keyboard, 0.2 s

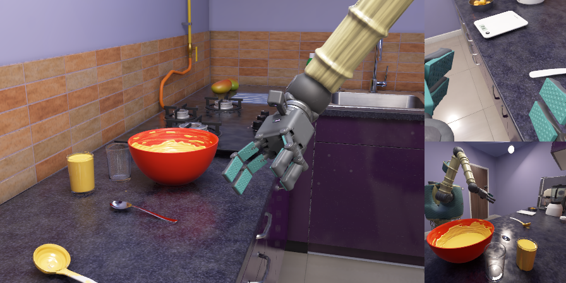R 72 267 692, -49 47 -74, -67 35 66, 96. Camera 473, 0 28 96, 100 0 0

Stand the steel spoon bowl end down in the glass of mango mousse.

> a23 f6 w35 i3 e7 l4 x8
